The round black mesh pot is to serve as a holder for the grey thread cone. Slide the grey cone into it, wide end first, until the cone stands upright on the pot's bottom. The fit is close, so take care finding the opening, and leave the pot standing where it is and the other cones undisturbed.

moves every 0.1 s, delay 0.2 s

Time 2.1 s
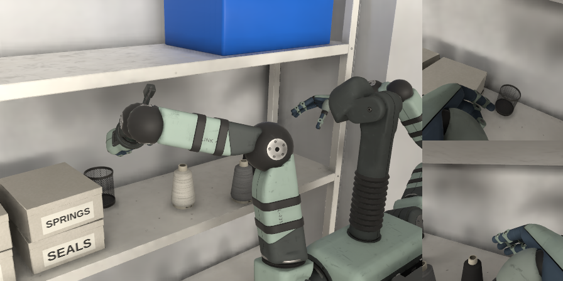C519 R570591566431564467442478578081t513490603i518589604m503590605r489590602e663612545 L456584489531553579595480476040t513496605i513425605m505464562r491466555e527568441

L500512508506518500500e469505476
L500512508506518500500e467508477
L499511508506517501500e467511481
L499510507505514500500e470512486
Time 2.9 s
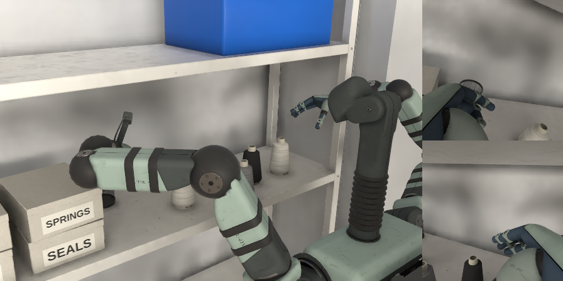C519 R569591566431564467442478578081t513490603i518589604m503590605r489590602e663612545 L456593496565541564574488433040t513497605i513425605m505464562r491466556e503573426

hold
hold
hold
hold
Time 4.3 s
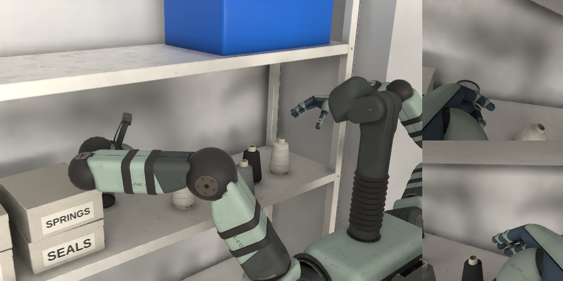C519 R570591566431564467442478578081t513490603i518589604m503590605r489590602e663612545 L457593498565540564573488433040t513497605i513425605m505464562r491466556e501574426

L502502527504498497500e496502503
L504502532503498497500e496502503
L507503535503497496500e496502503
L511505537502497496500e497502503
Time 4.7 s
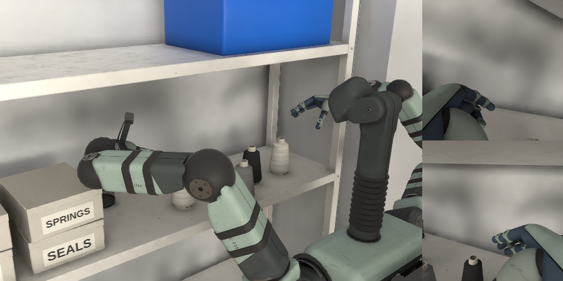C519 R570591566431564467442478578081t513490603i518589604m503590605r489590602e663612545 L457594508565534568574489434040t513497605i513425605m505464562r491466556e500575425

L516506538502497497500e497502503
L522506538501497497500e497501502
L527507537499498498500e497502502
L532508533497498499500e497502502
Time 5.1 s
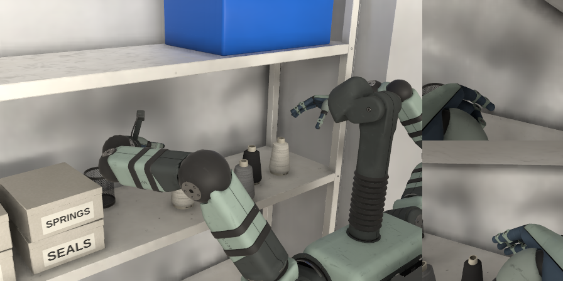C519 R570591566431564467442478578081t513490603i518589604m503590605r489590602e663612545 L462596525564528571576487436040t513497605i513425605m505464562r491466556e498576426

L537508530497498500500e498502502
L540507524496499502500e498501502
L542507518495499503500e498501501
L543505512495499505500e498501501
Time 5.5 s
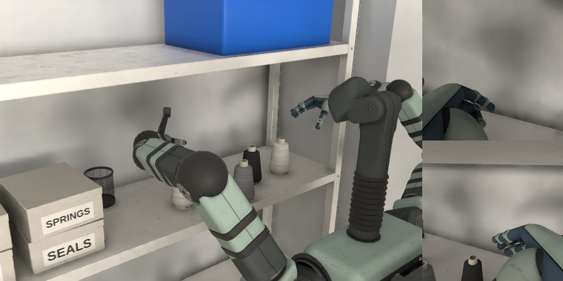C519 R570591566431564467442478578081t513490603i518589604m503590605r489590602e663612545 L474598538564529571577484438040t513497605i513425605m505464562r491466556e497577427

L542504506495500507500e498501500
L541502501495501508500e498501500
L537501496495500509500e499501500
L532500492496500509500e499501499
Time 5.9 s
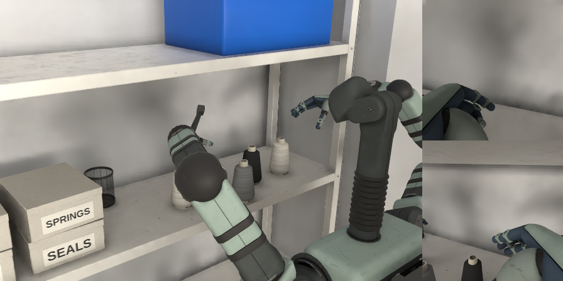C519 R570591566431564467442478578081t513490603i518589604m503590605r489590602e663612545 L494601545561540569578485439040t513497605i513425605m505464562r491466556e497577426

L529499490497501509500e499501499
L524498488497501509500e499501500
L519497488498500509500e499501500
L514497489498500507500e499500500
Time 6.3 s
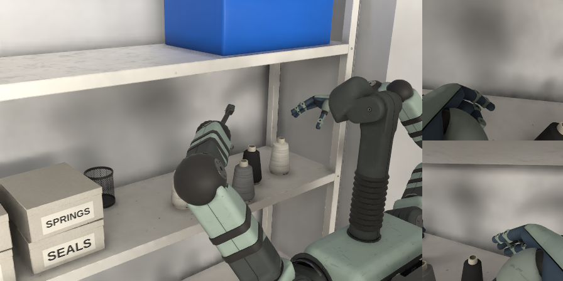C519 R570591566431564467442478578081t513490603i518589604m503590605r489590602e663612545 L506602543556550566579491440040t513497605i513425605m505464562r491466556e496577425

L511498490499500506500e499500500
L508498492499500504500e499500500
L504498494500500503500
hold
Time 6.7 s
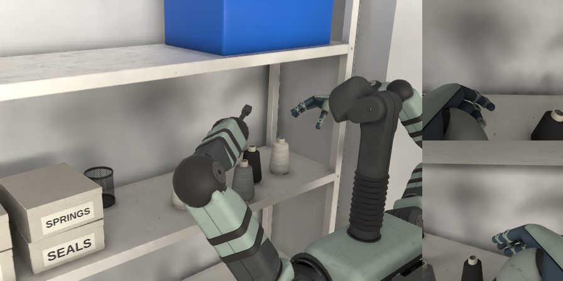C519 R570591566431564467442478578081t513490603i518589604m503590605r489590602e663612545 L512601539550558565580498440040t513497605i513425605m505464562r491466556e496577425

L500499498
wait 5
L499499497
hold
hold
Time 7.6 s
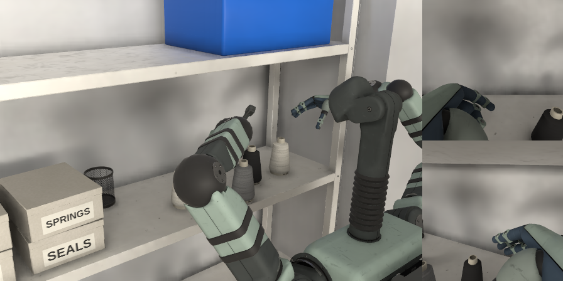C519 R570591566431564467442478578081t513490603i518589604m503590605r489590602e663612545 L513601538548559565580500440040t513497605i513425605m505464562r491466556e496577424

hold
L503505500t500498500i500504500
L507510501501500499500t500494500i500506500e494505508
L510515503t500491500e490507512
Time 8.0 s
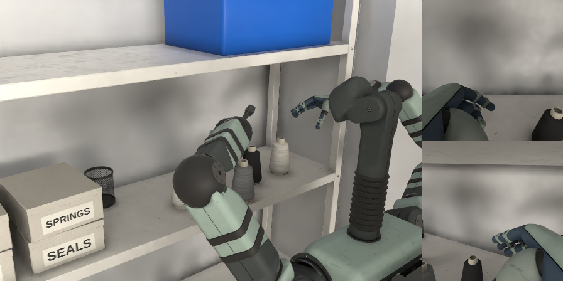C519 R570591566431564467442478578081t513490603i518589604m503590605r489590602e663612545 L513601538548559565580500440040t513497605i513425605m505464562r491466556e496577424

L511518505502500498500t500497500i500505500
L512519506t500498500i500505500
L513518507502501499500t500497500
L513516508
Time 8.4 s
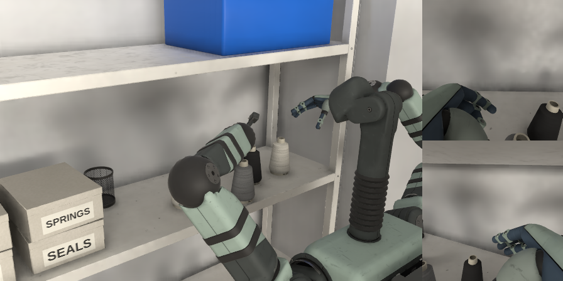C519 R570591566431564467442478578081t513490603i518589604m503590605r489590602e663612545 L516605539549558565580500440031t513490605i513430605m505464562r491466556e493579428

L512514508t500497500i500504500r500500499
L509511507t501488498i501513498m500500498r500500498
L506507505t500498500i500502500m500500501r501500500
Lt499502500i499496500r500500501
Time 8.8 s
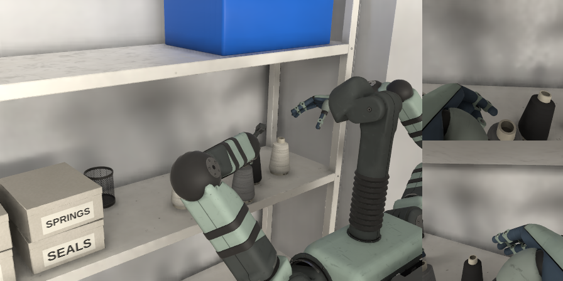C519 R570591566431564467442478578081t513490603i518589604m503590605r489590602e663612545 L522614544550556566580500440026t513487605i513435605m505464562r491466556e494579434

Li499492501
hold
Lt500501500i500499500
Lt500497500i500502500
